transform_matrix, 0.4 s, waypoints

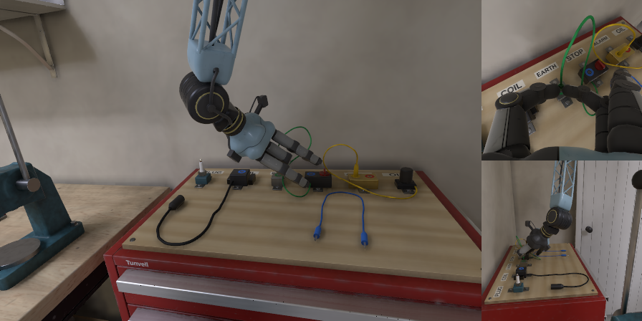R 558 -494 65, 39 -60 -70, -85 -53 -2, 3, tips 0 -15 159, 30 102 174, 0 11 161, -30 96 176. Camera -116 -314 315, 94 -12 -33, -16 -98 -9
matrix: 0.360 -0.848 0.390 0.558 -0.596 -0.530 -0.603 -0.494 0.718 -0.015 -0.696 0.065; gripper: 0.003; thumb: 0.000 -0.015 0.159; index: 0.030 0.102 0.174; middle: 0.000 0.011 0.161; ring: -0.030 0.096 0.176

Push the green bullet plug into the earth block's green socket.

matrix: 0.360 -0.848 0.390 0.557 -0.596 -0.530 -0.603 -0.494 0.718 -0.015 -0.696 0.054; gripper: 0.000; thumb: 0.000 -0.006 0.153; index: 0.030 0.107 0.171; middle: 0.000 -0.004 0.152; ring: -0.030 0.095 0.176
